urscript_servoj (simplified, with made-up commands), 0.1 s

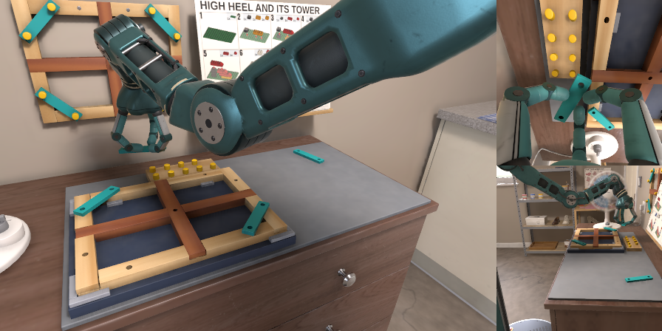R joints 1 49 65 -30 -87 -134, 658 -65 109, 1 0 -100, -61 79 -1, 23, tips 0 -26 137, 13 8 136, -15 9 136. Torso joints 710. Base. Camera 102 296 386, 55 -71 -44, -78 -62 3
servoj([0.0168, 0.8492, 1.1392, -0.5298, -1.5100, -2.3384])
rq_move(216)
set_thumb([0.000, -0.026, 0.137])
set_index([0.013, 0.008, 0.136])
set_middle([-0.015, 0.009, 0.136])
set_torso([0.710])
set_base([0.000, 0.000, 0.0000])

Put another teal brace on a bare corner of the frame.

servoj([0.0691, 0.7259, 1.3418, -0.5426, -1.5975, -2.3638])
rq_move(242)
set_thumb([0.000, -0.020, 0.134])
set_index([0.012, 0.004, 0.134])
set_middle([-0.016, 0.007, 0.135])
set_base([0.000, 0.000, -0.0004])
